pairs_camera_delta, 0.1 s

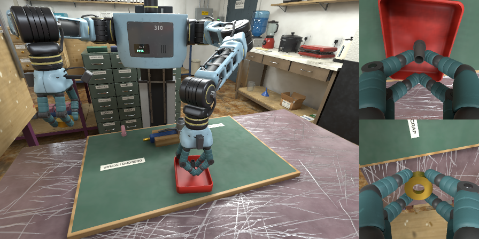R -301 0 487, -2 88 47, 14 47 -87, 15, tips 19 -16 130, 19 15 130, -19 14 130, -19 -16 130. L 42 137 528, -1 92 40, 99 -6 15, 7, tips 18 12 129, 19 -11 129, -19 -4 127, -19 4 127. Base. Camera 435, 1 -88 -47

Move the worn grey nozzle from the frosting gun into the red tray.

R: position x=+0 y=-1 z=+0 grip=-15 thumb thumb_x=-2 thumb_y=+20 thumb_z=-9 index index_x=+3 index_y=-37 index_z=-26 middle middle_x=+4 middle_y=-33 middle_z=-21 ring ring_x=+3 ring_y=+38 ring_z=-27 | L: position x=+1 y=+10 z=+4 rotation rx=-0.6 ry=+0.1 rz=+0.0 grip=-7 thumb thumb_x=+0 thumb_y=-34 thumb_z=-24 index index_x=+0 index_y=+47 index_z=-47 middle middle_x=+0 middle_y=+39 middle_z=-40 ring ring_x=+0 ring_y=-39 ring_z=-40
